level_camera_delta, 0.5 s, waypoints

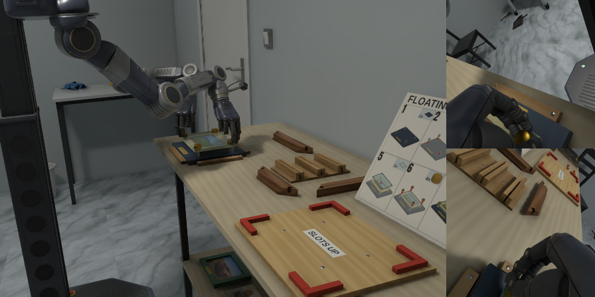R 13 401 1461, 1 100 0, 35 -1 -94, 0, tips 29 51 119, 24 58 125, 6 59 126, -10 43 56, -22 42 51. L -171 403 1594, -1 100 0, 22 0 98, 10, tips 26 -35 123, 24 -58 125, 5 -61 125, -10 -41 57, -22 -41 52. Base. Camera 463, -1 28 96, 100 5 0

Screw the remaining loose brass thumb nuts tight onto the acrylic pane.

R495503503500499501500t488497502i499494498m500492497r499500500l500500500 L501499501501425499510t500506500i501495500m500495499r501500501l500500501 B500500500
